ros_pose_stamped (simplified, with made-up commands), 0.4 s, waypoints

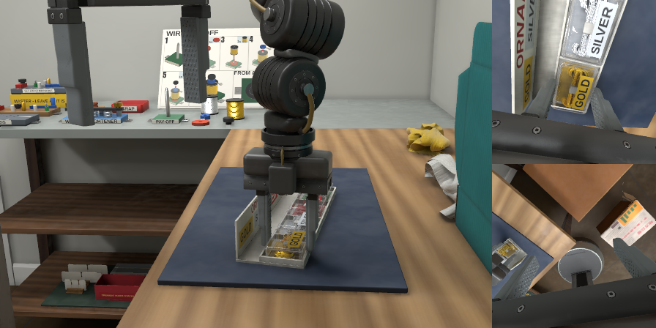R 627 -81 1068, 0 0 -100, 0 -100 0, 110. L 572 200 833, 0 0 -100, 92 40 0, 51. Camera 987 -378 1138, -62 74 -27, 77 64 -2
right_pose: {position: {x: 0.6274, y: -0.0810, z: 1.0677}, orientation: {x: -1.000, y: 0.000, z: 0.000, w: 0.000}}
right_gripper: {position: 0.1100}
left_pose: {position: {x: 0.5719, y: 0.1997, z: 0.8328}, orientation: {x: 0.547, y: 0.837, z: -0.001, w: 0.000}}
left_gripper: {position: 0.0505}

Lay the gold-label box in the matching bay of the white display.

right_pose: {position: {x: 0.6268, y: -0.0811, z: 1.0668}, orientation: {x: -1.000, y: 0.000, z: 0.000, w: 0.000}}
left_pose: {position: {x: 0.5719, y: 0.1997, z: 0.8348}, orientation: {x: 0.552, y: 0.834, z: 0.000, w: 0.000}}
left_gripper: {position: 0.0655}
